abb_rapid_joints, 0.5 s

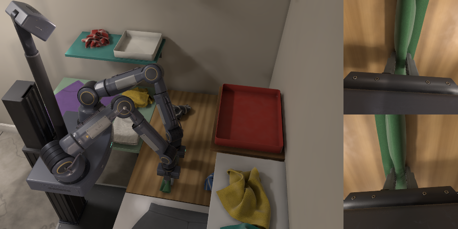R joints -48 87 -49 84 -125 -42 80, 489 -19 767, 0 0 -100, 100 -5 0, 20. L joints 4 68 14 89 -57 40 -42, 495 112 767, -1 0 -100, -100 6 1, 20. Torso joints 568. Base. Camera 682 -927 2154, -13 70 -70, 99 16 -2
T_ROB_R: MoveAbsJ [-48.2,86.9,-49.2,84.2,-124.9,-42.3,79.7], vmax, fine, tool0;
T_ROB_R: g_MoveTo 19.8;
T_ROB_L: MoveAbsJ [4.4,67.8,13.8,89.2,-57.2,40.1,-42.2], vmax, fine, tool0;
T_ROB_L: g_MoveTo 20.0;
Set_torso [567.9];
Set_base [0.0,0.0,0.0];

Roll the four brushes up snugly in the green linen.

T_ROB_R: MoveAbsJ [-48.1,86.9,-49.2,84.1,-124.9,-42.2,79.7], vmax, fine, tool0;
T_ROB_R: g_MoveTo 16.2;
T_ROB_L: MoveAbsJ [4.3,67.6,13.4,89.5,-57.8,39.2,-41.7], vmax, fine, tool0;
T_ROB_L: g_MoveTo 16.6;
Set_base [0.3,0.0,0.0];
